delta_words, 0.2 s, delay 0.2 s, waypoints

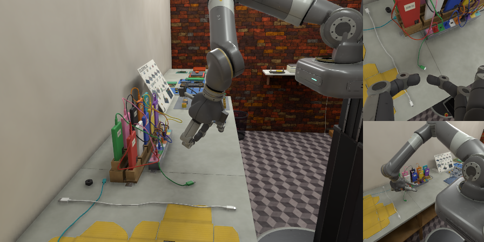R 33 369 817, -28 92 27, 57 -6 82, 13, tips 0 -19 158, 30 125 157, 0 17 160, -30 125 157. Base. Camera 1338, 0 34 94, 100 1 0

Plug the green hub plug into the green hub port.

R right 25 down 72 near 13 tipnear 12 tipright 18 open 1t500500500i500500500m500500500r500500500 B500500500
